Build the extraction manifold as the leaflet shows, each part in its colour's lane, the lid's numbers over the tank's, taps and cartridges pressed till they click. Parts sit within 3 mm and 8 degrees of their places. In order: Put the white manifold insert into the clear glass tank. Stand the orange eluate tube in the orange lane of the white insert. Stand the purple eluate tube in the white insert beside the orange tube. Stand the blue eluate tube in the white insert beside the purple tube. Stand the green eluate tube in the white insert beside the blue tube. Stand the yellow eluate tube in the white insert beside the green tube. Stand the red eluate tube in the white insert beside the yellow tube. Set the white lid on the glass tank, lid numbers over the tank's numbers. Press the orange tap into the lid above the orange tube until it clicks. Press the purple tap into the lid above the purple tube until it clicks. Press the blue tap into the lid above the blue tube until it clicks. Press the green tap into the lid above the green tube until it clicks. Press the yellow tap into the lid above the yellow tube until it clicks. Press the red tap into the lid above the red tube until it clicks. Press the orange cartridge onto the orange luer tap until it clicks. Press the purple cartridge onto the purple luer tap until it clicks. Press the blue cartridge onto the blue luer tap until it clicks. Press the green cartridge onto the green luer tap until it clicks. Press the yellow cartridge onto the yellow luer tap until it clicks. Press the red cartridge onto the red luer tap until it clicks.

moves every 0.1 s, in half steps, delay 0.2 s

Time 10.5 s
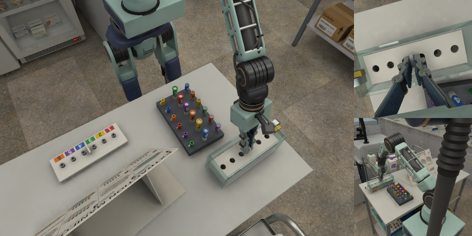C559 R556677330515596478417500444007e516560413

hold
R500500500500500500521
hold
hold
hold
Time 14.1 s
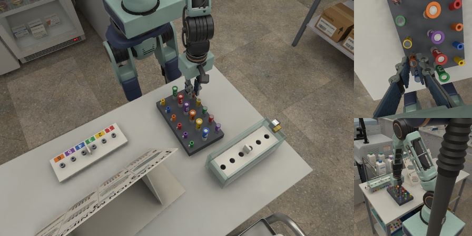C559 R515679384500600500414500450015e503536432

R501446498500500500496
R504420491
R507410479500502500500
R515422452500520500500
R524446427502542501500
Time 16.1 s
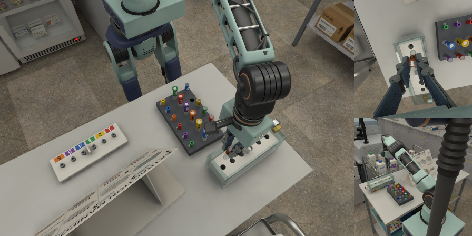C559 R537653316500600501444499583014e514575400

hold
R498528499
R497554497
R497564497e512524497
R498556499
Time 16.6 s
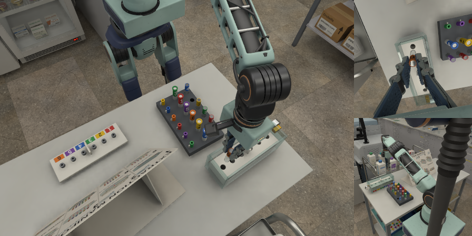C559 R537657316500600500444500583014e514577400

R500556500
R500558500
R501552498
R500538500
R500520500
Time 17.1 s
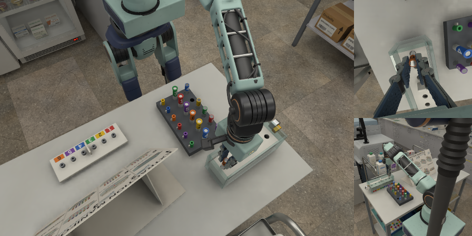C559 R537673315500600500444500583014e516583398

hold
hold
hold
R500500500500500500513
hold
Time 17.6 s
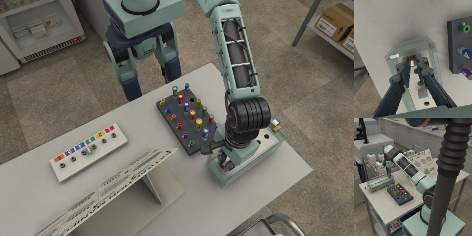C559 R537677315500600500444500583014e517584398

hold
hold
R500484500
R500458500
R500440511500492500500
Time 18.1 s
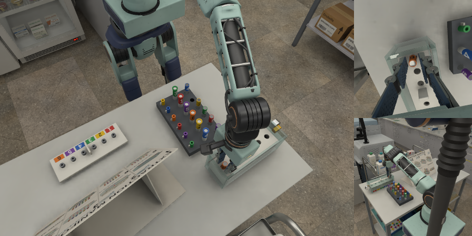C559 R537676315500600500444500583028e517584398

R498440528500480500500
R498460543500458500500
R496484553500434500500
R498500558500420500500e505444542
R498504558500416500500
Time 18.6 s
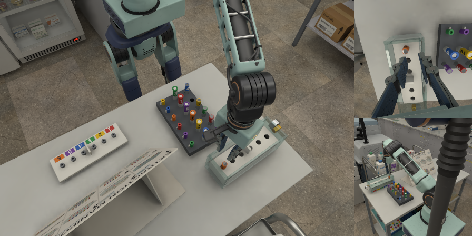C559 R536664324500600500421501561028e517568407

R496504557502414501500
R496506557502414501500
R497506560500416500500
R497506565500416500500
R497510556499432502500
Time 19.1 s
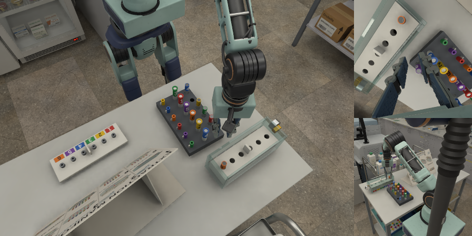C559 R536665338501600500400501492028e515557414

R498516539501458503500
R501516522502478501500
R499508508
hold
hold
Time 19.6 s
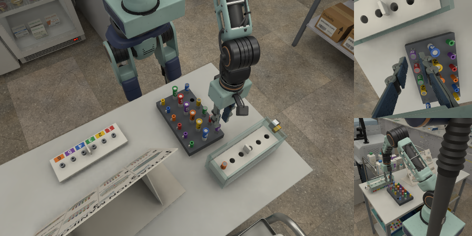C559 R535668350500600499414500449028e512549420

hold
R500500500500500500500
hold
hold
R500520500
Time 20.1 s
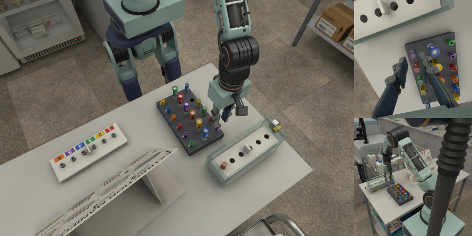C559 R535668350500600499414500449028e512549420

R502540501
R502548501
R501542498500498500484
R500526500
R500508500500500500500
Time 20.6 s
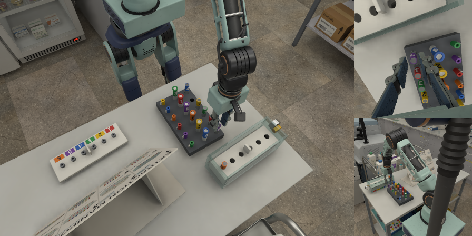C559 R536677350500600500414500449028e513554416

hold
R500494500
R500474500e501490512
R501448498
R504424491500506500500
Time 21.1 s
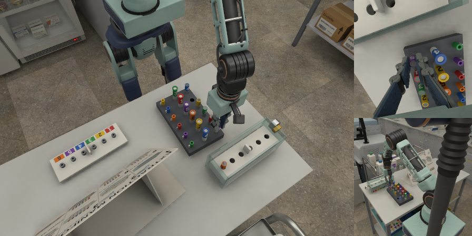C559 R535676350500600500414500449015e514553417

R505414478500518500500
R510428463502542501500
R515450456502568501500
R517468453500580500500
R515472452500582500500
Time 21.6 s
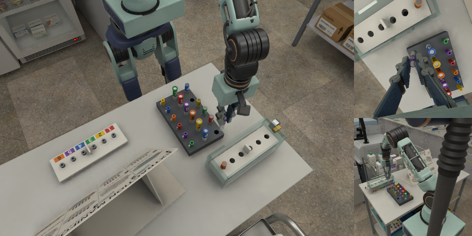C559 R538657342500600500402500478015e513551419

R514474454500580500500
R514476454498580499500
R515474452498582499500
R515474452500580500500
R513486456500568500500
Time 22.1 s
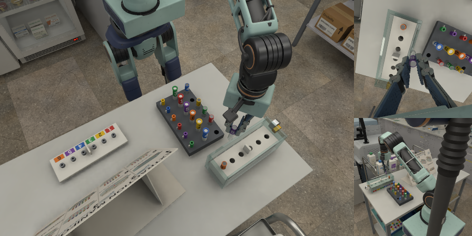C559 R542649329500600500415500553015e517561412

R513500462498556499500
R509520475498532499500
R504532486
R503526493
hold
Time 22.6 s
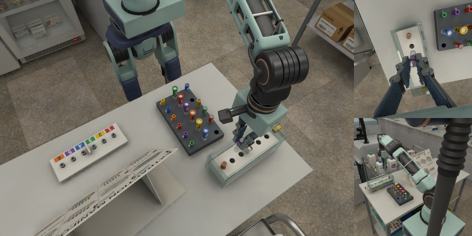C559 R544650321500600500444500583015e517571405

hold
hold
R497528501
R497556501e513520499
R500562500
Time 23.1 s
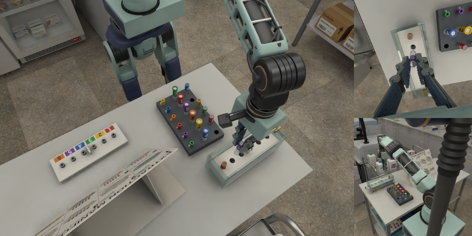C559 R545653321500600499443501582015e518573404

R502556501
R500556500
R500560500
R500552500
R500538500
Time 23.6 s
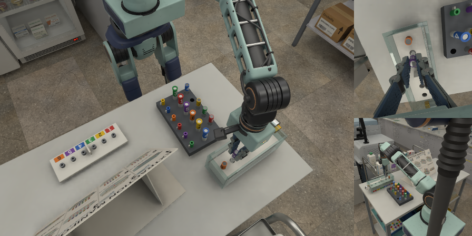C559 R544670321500600500443500582015e520579404

R500520500
hold
hold
hold
R498500499500500500513
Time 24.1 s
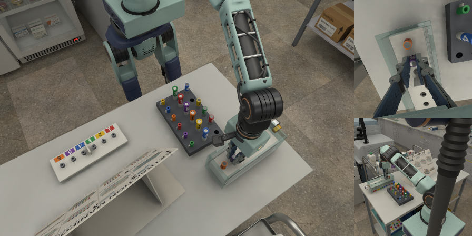C559 R545677321500600500443500582015e521582403

hold
hold
hold
hold
R500482500
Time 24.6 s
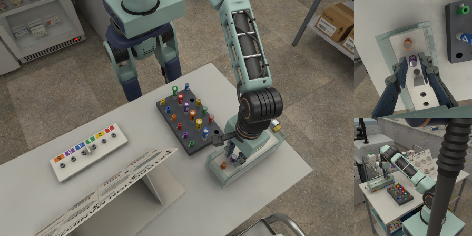C559 R544677321500600500443500582028e521582403

R500456500
R494438513500496500500
R487434529500490500500
R474450552500478500500
R461478577500460500500e502414564
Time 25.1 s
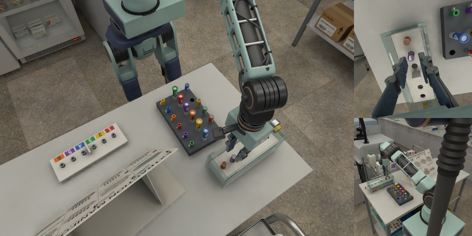C559 R543665324501600499440501580028e520573407

R456500594502446501500
R453506600501440503500
R451508601501434503500
R451508599502432501500
R452508597502430501500
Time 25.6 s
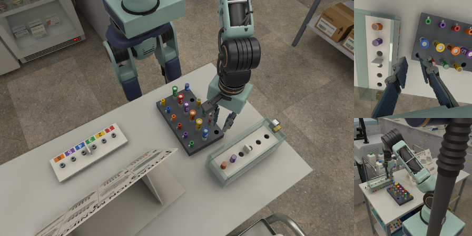C559 R531663348501600499409501541028e516549424

R451506599501430503500
R451506599501432503500
R451508599504434502500
R451508594504442502500
R454506593502450501500
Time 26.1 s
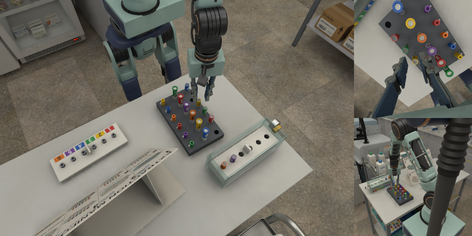C559 R519665373501600499401501483028e504536435

R463510578502462501500
R477516547501478503500
R489514519501490503500
R497506507502498501500
hold
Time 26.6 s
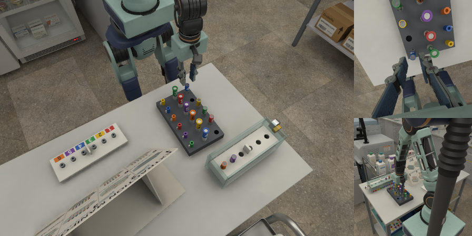C559 R510668392500600499414500449028e493528443

hold
hold
hold
R501520498
R503542499
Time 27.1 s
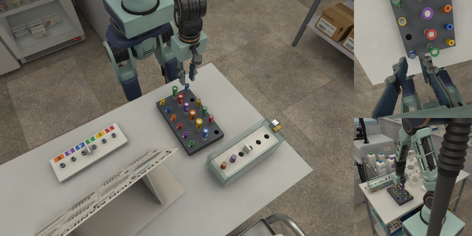C559 R510668393500600500414500449028e493528443

R503548499
R502542501500500500484
R500524500
hold
hold
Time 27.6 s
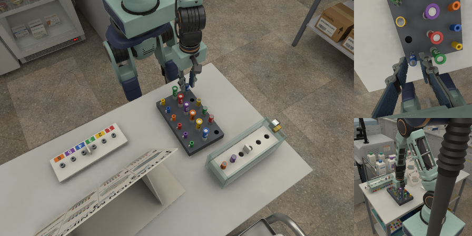C559 R510679393500600500414500449019e498532435

R499494502
R500472500
R502444496500500500497
R511420485500502500497
R519414471500508500497e479480543
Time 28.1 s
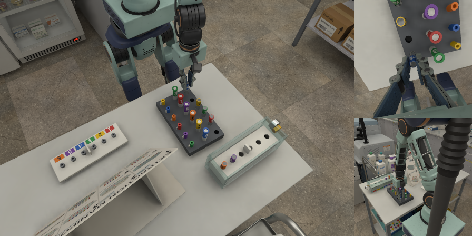C559 R510672392500600500414500449015e495529440

R536432444500528500500
R550456422500548500497
R558476410502560501500
R560486406500566500497
R560490406498568499497
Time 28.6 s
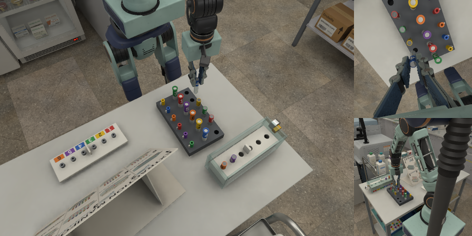C559 R521656376500600500402500480015e500531441

R559490408498570499497
R560490406498572499497
R560490406498572499497
R560490406498568499500
R560490406498564499500
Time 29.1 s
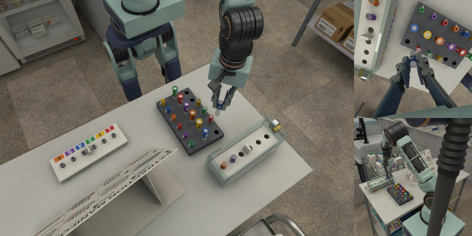C559 R537653350500600501411499545015e516547427

R558490410498556499497
R553492416496546498497
R539500438496532498500
R523508464499518497500
R509508484
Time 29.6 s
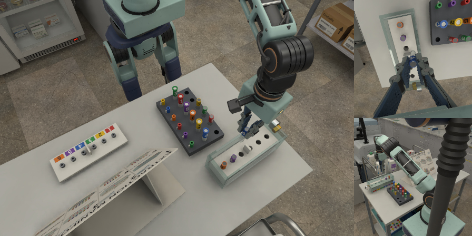C559 R551652328499600500442499581015e522570410

hold
hold
R502498501
R500504500
R500528500
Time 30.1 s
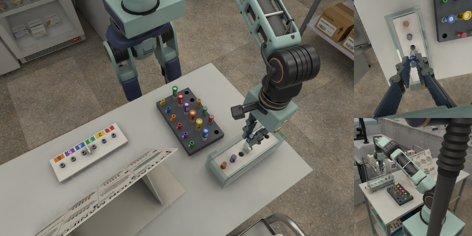C559 R552653326500600500444500583015e521572408

R500552500
R501560498
R501556498
R500558500e515526500
R500560500e515528500
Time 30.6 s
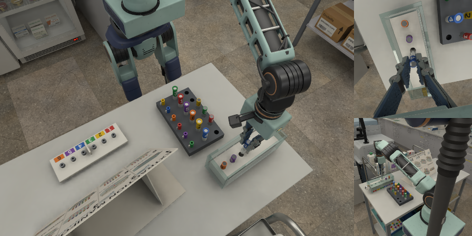C559 R552665326500600500444500583015e523577407

R502552501e507520499
R500538500
R500518500
R500506500
hold
